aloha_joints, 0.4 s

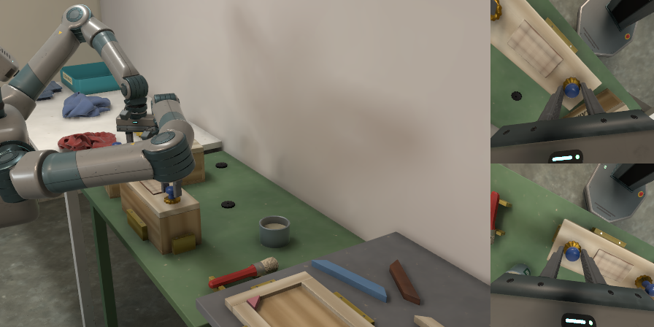R joints 106 44 -91 122 -75 92 -123, 495 -189 175, 0 0 -100, -37 93 0, 44. L joints 135 17 -126 119 124 -57 135, 477 62 174, 0 0 -100, -85 53 0, 44. Torso joints 569. Base. Camera 1 -1757 912, 39 84 -37, 90 -43 -2
[2.352, 0.297, -2.208, 2.071, 2.158, -0.992, 2.360, 0.35, 1.847, 0.760, -1.590, 2.122, -1.317, 1.610, -2.155, 0.34, 0.569, 0.000, 0.000, 0.000]

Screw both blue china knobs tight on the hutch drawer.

[2.264, 0.354, -2.099, 2.073, 2.075, -1.087, 1.858, 0.03, 1.877, 0.761, -1.632, 2.123, -1.309, 1.581, -1.592, 0.18, 0.569, 0.000, 0.000, 0.000]
